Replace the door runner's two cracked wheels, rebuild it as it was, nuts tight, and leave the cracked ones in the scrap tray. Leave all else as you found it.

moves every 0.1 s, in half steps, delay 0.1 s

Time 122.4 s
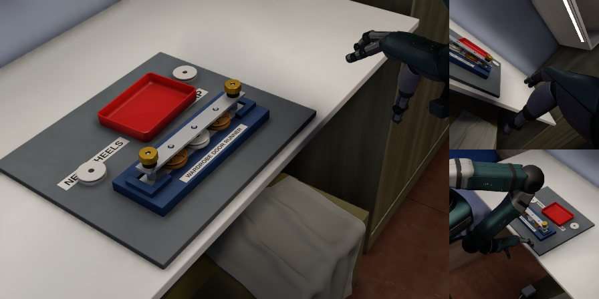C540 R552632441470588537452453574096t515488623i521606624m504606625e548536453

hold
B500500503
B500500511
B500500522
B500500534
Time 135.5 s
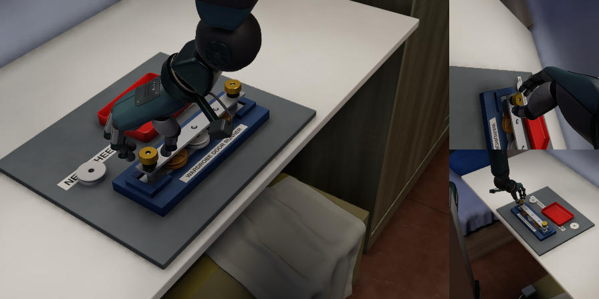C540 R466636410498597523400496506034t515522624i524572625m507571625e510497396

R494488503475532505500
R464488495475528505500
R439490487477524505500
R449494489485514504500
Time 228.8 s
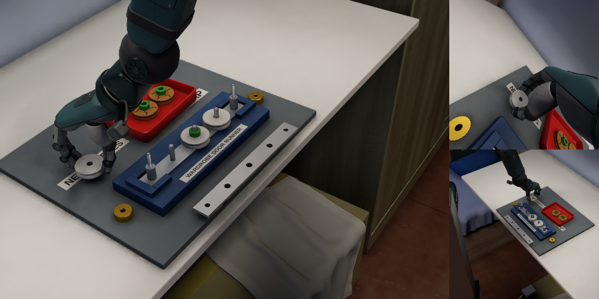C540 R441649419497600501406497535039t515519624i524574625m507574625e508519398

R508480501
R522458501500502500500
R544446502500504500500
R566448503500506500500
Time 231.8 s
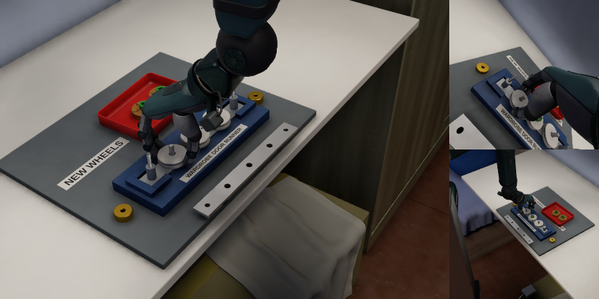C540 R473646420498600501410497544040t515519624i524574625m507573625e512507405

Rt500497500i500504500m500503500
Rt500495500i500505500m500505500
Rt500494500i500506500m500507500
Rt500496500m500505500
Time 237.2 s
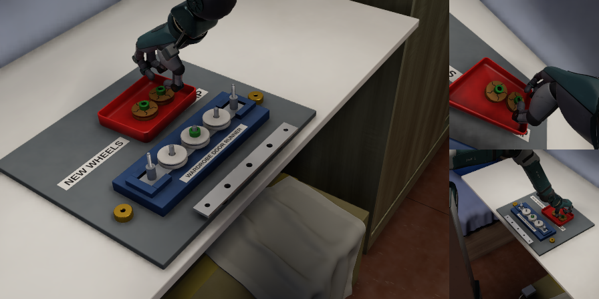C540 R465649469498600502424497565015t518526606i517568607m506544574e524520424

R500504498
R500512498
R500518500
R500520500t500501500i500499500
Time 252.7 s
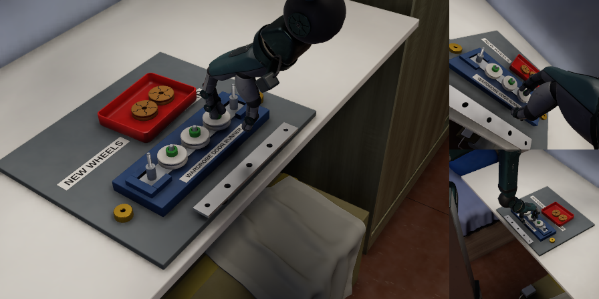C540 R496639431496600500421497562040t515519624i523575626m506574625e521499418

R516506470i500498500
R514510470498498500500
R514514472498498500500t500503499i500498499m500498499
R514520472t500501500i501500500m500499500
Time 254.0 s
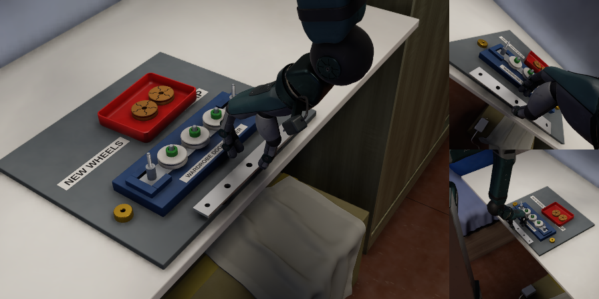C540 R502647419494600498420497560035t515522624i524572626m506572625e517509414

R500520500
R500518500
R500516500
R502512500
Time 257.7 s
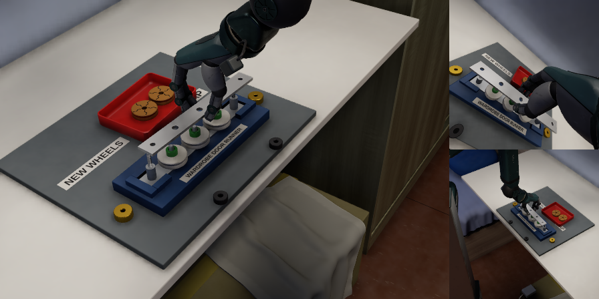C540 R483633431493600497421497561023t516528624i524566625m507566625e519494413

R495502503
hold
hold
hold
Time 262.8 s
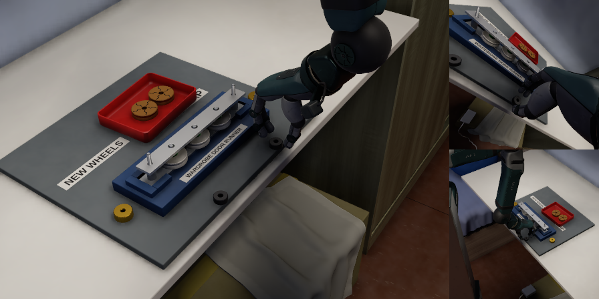C540 R514650434498600502427497569030t515524624i523569625m506569625e527512427

R500510500t500504500i500497500m500497500
Ri500499500m500499500
R500502500i500498500m500499500
Rt500502500m500498500
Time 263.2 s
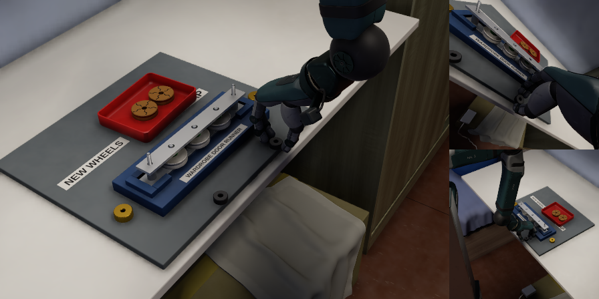C540 R514653434498600502428497569023t515528624i523566625m506566625e527514427

Rt500503500i500496500m500495500
Rt500504500
Ri500496500m500495500
R500500500t500499500i500496500m500495500
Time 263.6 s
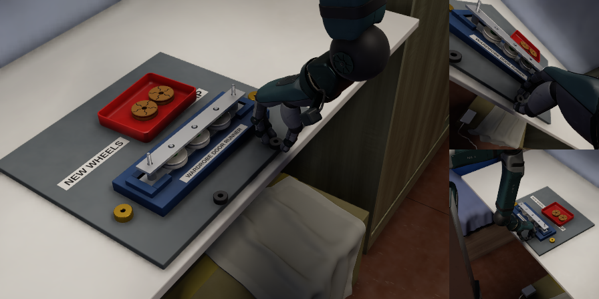C540 R514653434498600502428497569018t516530624i524563625m506563625e527514427

Rt500502499i500499499m500499499
Rt500507498i500499499m500498498
Rt501512497i500498499m500497498
R500498500i499497499
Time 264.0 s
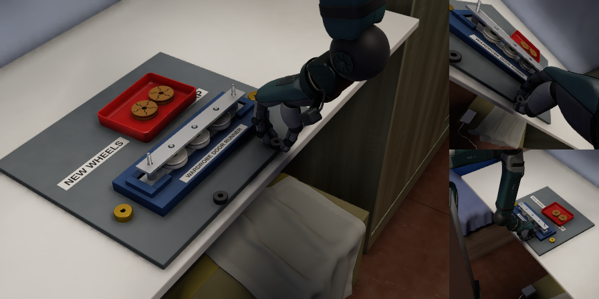C540 R514653434498600502428497569016t515530624i524562625m506561625e527514427

R500486500t501509498i499496499
R500474500i499495499m500495498
R500478500
hold
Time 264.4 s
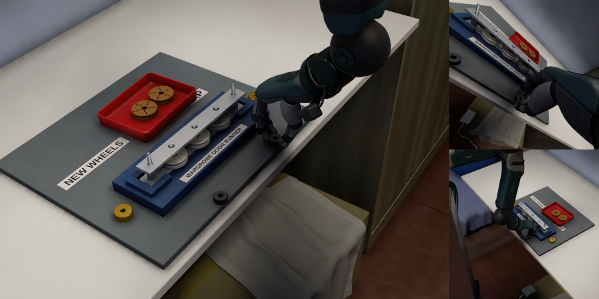C540 R514650434498600502428497569014t516533624i524562625m506562625e527512427

hold
hold
R493474505
R486446514
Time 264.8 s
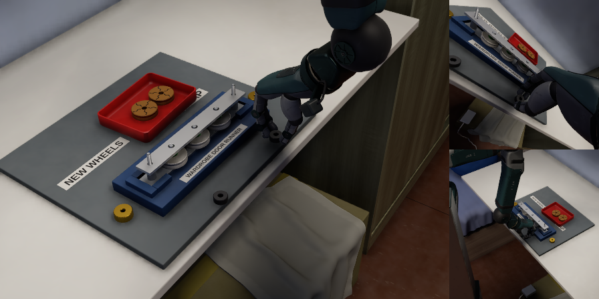C540 R514649434498600502428497569014t516532624i524562625m507561625e527511427

R471428532
R457428548
R443442563500502500500
R438460568
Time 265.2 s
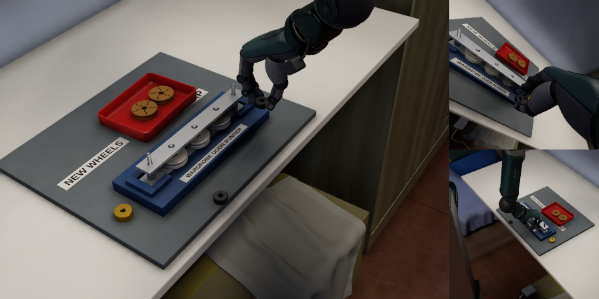C540 R507635442498600503428497569014t516532624i524562625m507561625e529497426

R448486555
R462504539
R481510520
hold
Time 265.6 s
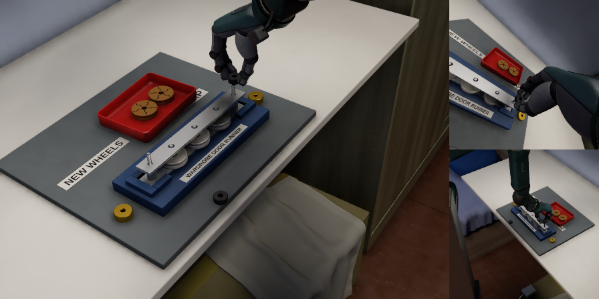C540 R497633452498600502428497570014t516532624i524562625m507561625e530494426

hold
hold
hold
R500504500
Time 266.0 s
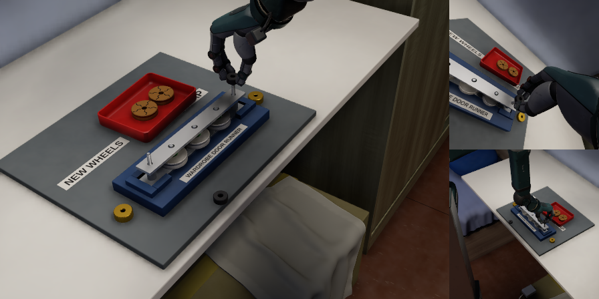C540 R497633452498600503428497570014t516532624i524562625m507561625e530494426

R500508500
R500510500
R500512500500502502500
R500516500
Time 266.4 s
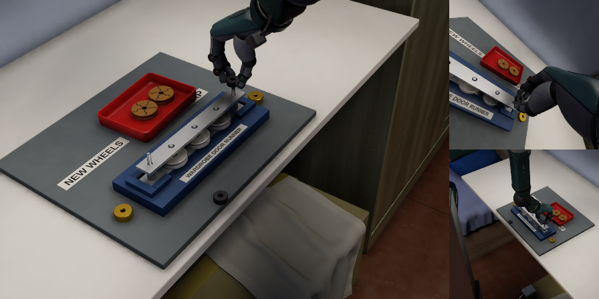C540 R497635452498600503428497570014t516532624i524562625m507561625e530495426

R500520500500500500500
R500522500
R500520500
hold
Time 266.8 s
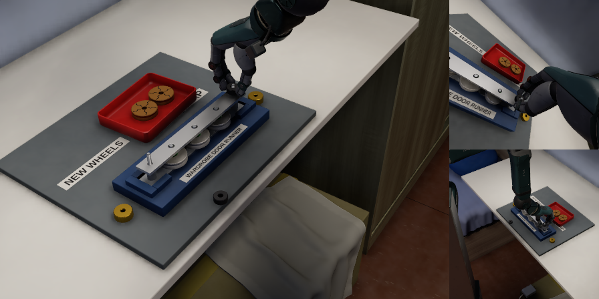C540 R497639452498600502429497570014t516532624i524562625m507561625e529499427

hold
hold
Rt501507498i499497499m500497499
Rt500502500i500499500m500499500
Rt500499500i500501500m500501500
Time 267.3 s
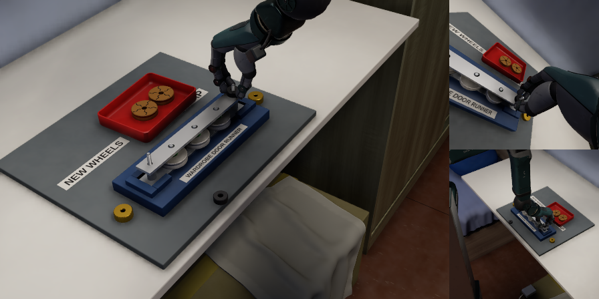C540 R497640452498600503429496570015t516532624i524562625m507562625e529500427

Rt500497500i500503500m500503500
Rt500495500i500505500m500505500
Rt500494500i500507500m500507500
Ri500504500m500505500
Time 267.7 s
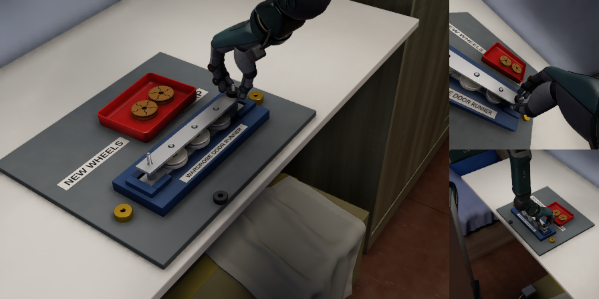C540 R497640452498600503429496570025t515527624i524567625m507567625e529500427

Rm500502500
R502496500t500496500i500503500m500504500
R504476503
R507458511500504500500t500497500i500503500m500503500
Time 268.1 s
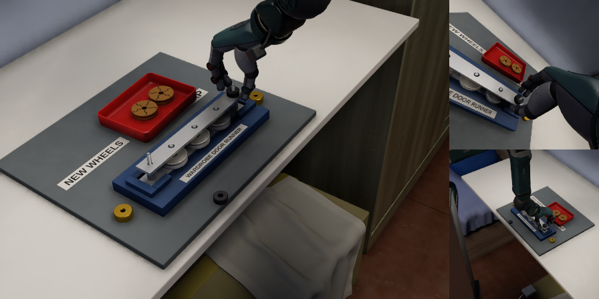C540 R497639452498600503429497570032t515524624i524570625m507571625e529500427

R524470534500510500500
R539502554500516500500
R542540558500516500500
R533564549500512500500
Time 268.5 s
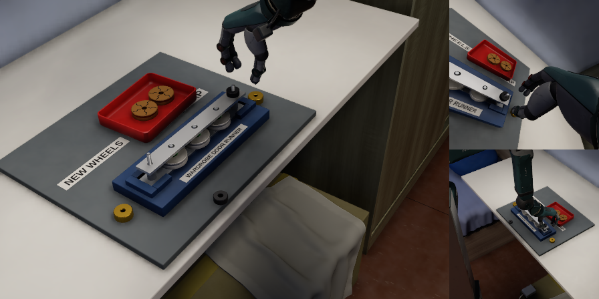C540 R504637461497600502435497576036t515522624i524572625m507572625e534498431

R522564531500508500500
R514550516
R507526507
R504510503
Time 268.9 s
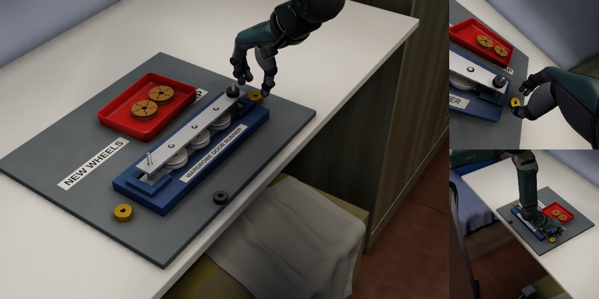C540 R507647465498600502438497578036t515522624i524572625m507572625e536507434

hold
R500500500500500500500
R500500500
R500508500
R500516500
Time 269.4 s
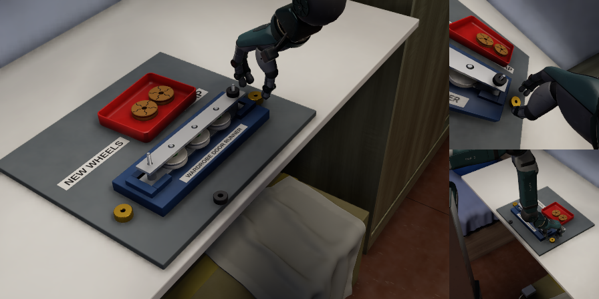C540 R507648466498600503438497578036t515522624i524572625m507572625e536509435

R500520500
R500518500t500504500i500496500m500496500
R500514500i500498500m500498500
R500510500t500503500i500497500m500497500
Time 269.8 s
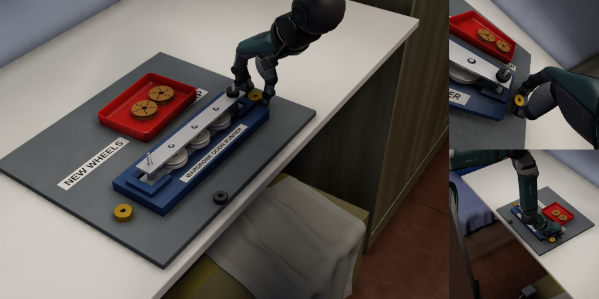C540 R507652466498600503438497578032t515523624i524571625m507571625e536512435

Rt500503500
R500502500t500499500i499500500m499500500
Rt500504499i500498499m500498499
Rt501508498i500496499m500496499
Rt501510498i500495499m500495499
Rt501509498
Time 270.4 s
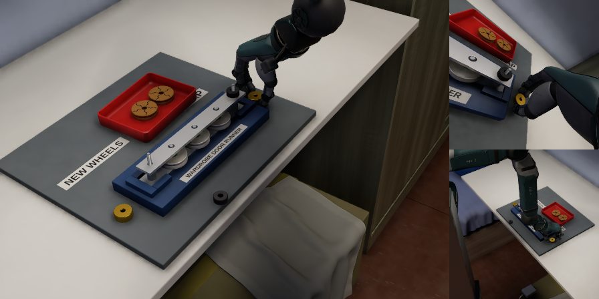C540 R507653466498600502438497578026t515527624i524567625m506568625e536514435

hold
R500492500i499496499m500497499
R500478500t500507499
R500474500
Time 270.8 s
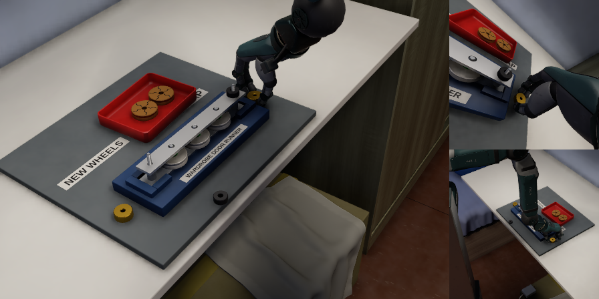C540 R507652466498600503438497578022t516530623i524567625m506566625e536513435

hold
Rt500508498i500495499m500496499
R500500500
hold
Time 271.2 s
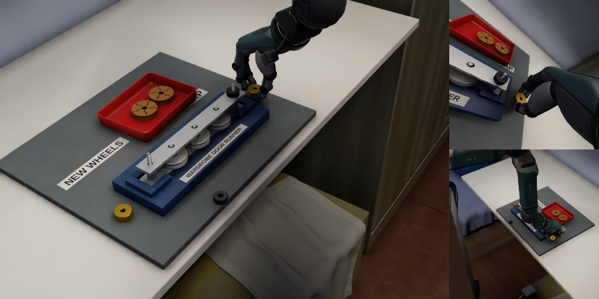C540 R507649466498600503438497578021t515530624i523566625m506566625e536510435

R500486498
R497468495500498500500
R490448486500496500500
R482434471500492500500
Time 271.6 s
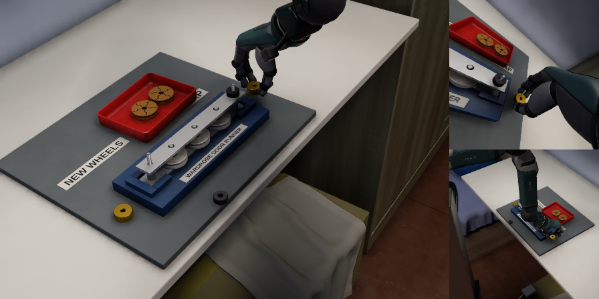C540 R506645465498600503437497578021t515530624i524566625m506566625e535504434

R472434458500488500500
R465446449500486500500
R465468451500486500500
R471490460500490500500
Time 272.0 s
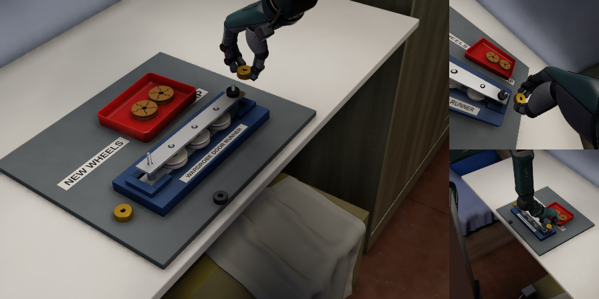C540 R500633457498600503431496573021t515530624i524566625m506566625e532494427

R484504473500494500500
R492506487
hold
hold
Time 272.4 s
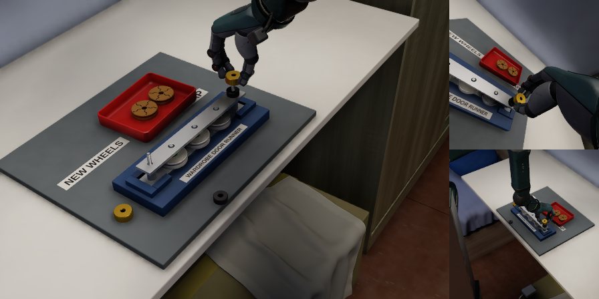C540 R498633452498600503428496570021t515530624i524566625m506566625e530494426

R500500500500500500500
hold
R500504500
R498508500
R498512500
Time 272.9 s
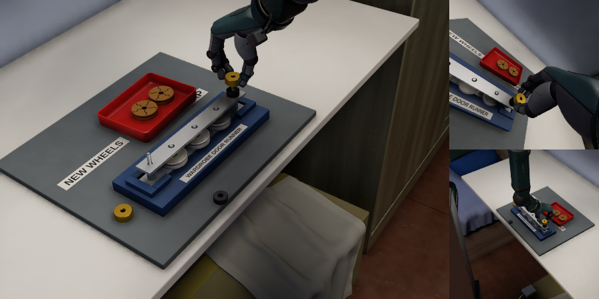C540 R497634452497600503428496570021t515530624i524566625m506566625e530494426

R500510500
R502510500
hold
R500502500
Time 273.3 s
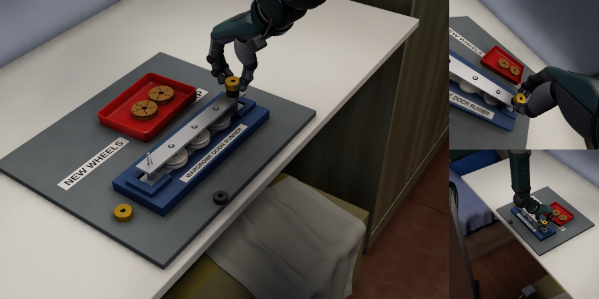C540 R497636452498600503428496570021t515530624i524566625m506566625e529497426

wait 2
Rt501504499i499497499m500498499
Rt501500500i500500501m500499500
Rt500498500i500502500m500502500
Rt500496500i500504500m500505500
Rm500504500
Rt500497500
Rt500497500m500501500
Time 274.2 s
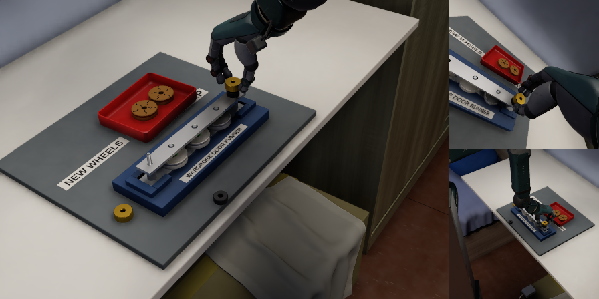C540 R497636452497600503428496570028t515526624i524569625m506570625e529497426

Rt500497500
R500498500i500501500m500501500
R498494502498500500500
R498488502
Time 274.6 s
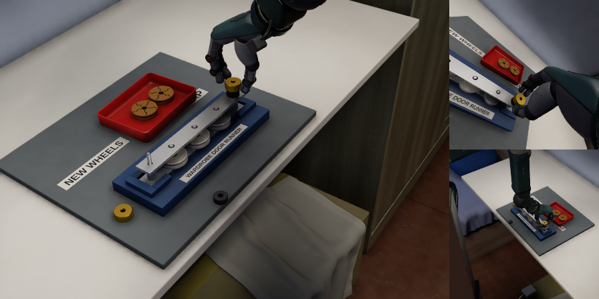C540 R497635452498600503428496570033t515523624i524571625m506571625e529496426

R498484502
R497484518500502500500
R495486548500506500500
R494492556500508500500
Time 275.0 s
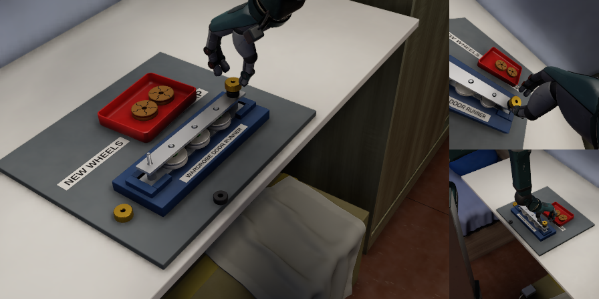C540 R496632457498600502430497571033t515523624i524571625m506571625e531494427

R497496536
hold
hold
hold
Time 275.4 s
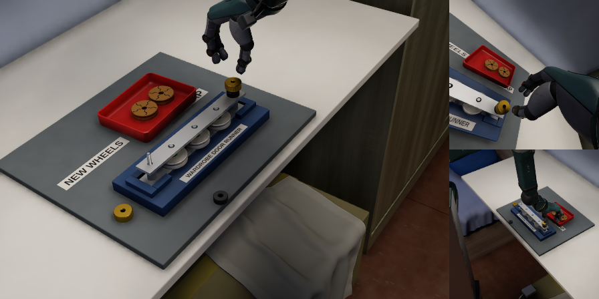C540 R496632461498600502431497573033t515523624i524571625m506571625e532494428

R503512492
R504522482500498500500
R502518472500496500500
R497506467500494500500
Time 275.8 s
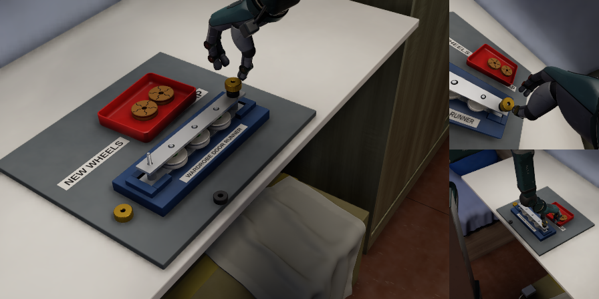C540 R496634459498600503431497572033t514523624i524571625m506571625e532496428

R487504466500494500500t502498501
R480502467500492500500t504498501
R493494451500492500500t505499501
R511488435500492500500t506500501
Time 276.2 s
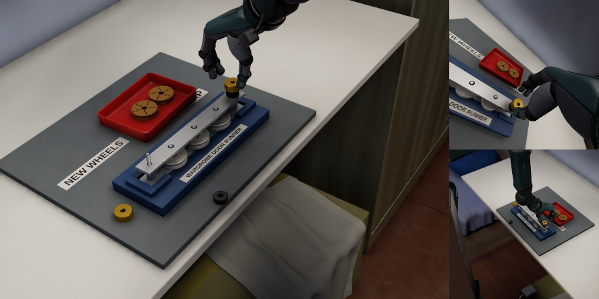C540 R494634451498600502427497568035t514521624i524571625m506571625e528495424

R516498458t502501500
R509512495500500500500t499501500
R511516524500506500500
R519510535500510500500
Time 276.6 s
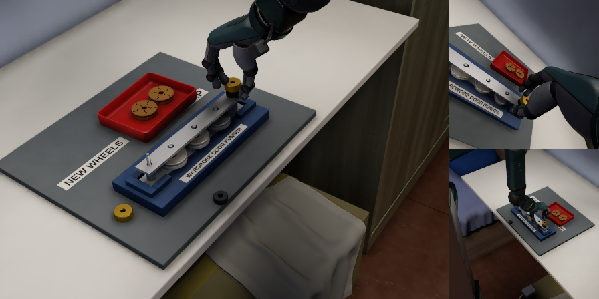C540 R496634446497600503426496567033t516522625i524571625m507569623e527495423

R529508536498512500500m500503503
R527506536498510500500
R499496550498508498500m499506504
R471488563
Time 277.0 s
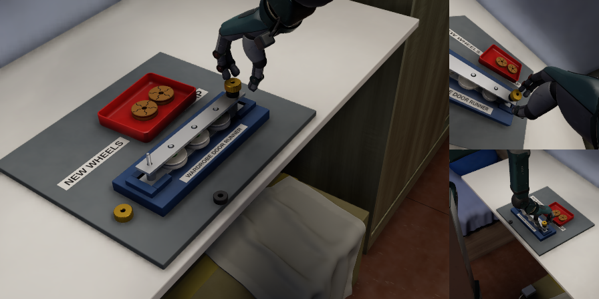C540 R501634453497600503430496572034t515522625i524571625m507570625e531495427

R470494540m500501500
R490510503500498500500m500499499
R499514476500496500500
R497506467500494500500
